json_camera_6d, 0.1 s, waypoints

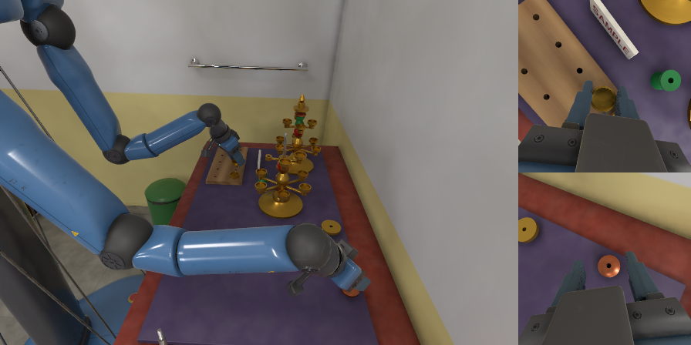R 201 219 619, 55 44 71, 55 46 -70, 58. L -81 -49 1055, 34 59 73, 63 43 -65, 34. Base. Camera 596, 2 -84 -54
{"right": {"position": [0.201, 0.219, 0.619], "rotation": [0.633, -0.774, -0.012, 0.547, 0.459, -0.700], "gripper": 0.058}, "left": {"position": [-0.081, -0.049, 1.055], "rotation": [0.698, -0.680, 0.226, 0.629, 0.431, -0.647], "gripper": 0.034}, "base": [0.000, 0.000, 0.000]}

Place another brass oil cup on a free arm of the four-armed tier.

{"right": {"position": [0.202, 0.219, 0.619], "rotation": [0.629, -0.777, -0.008, 0.554, 0.456, -0.696], "gripper": 0.058}, "left": {"position": [-0.049, -0.081, 1.013], "rotation": [0.761, -0.631, 0.150, 0.528, 0.468, -0.709], "gripper": 0.025}, "base": [0.000, 0.000, 0.000]}
